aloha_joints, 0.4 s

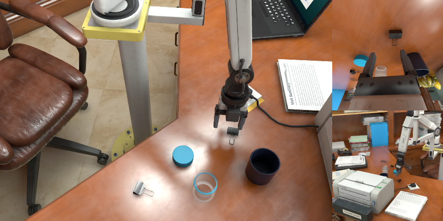R joints -61 50 116 -34 12 94, 314 328 67, 13 0 -99, -1 100 0, 56. Camera 808 212 778, -59 -7 -80, -11 99 0
[-1.073, 0.877, 2.019, -0.587, 0.213, 1.639, 0.82]

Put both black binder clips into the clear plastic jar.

[-1.089, 0.947, 1.929, -0.158, 0.256, 1.305, 0.82]
